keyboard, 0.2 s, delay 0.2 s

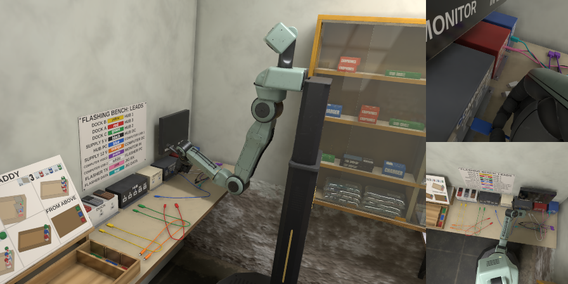R -155 782 1724, -37 92 9, 44 9 89, 0, tips 21 45 129, 25 63 131, 8 53 81, -14 50 72. Base. Camera 817, 2 31 95, 100 -7 0

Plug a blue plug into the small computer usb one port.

> a2 r1 k5 j2 thumb 0 2 -1 index 0 -2 -1 middle 0 0 -3 ring 0 1 -3
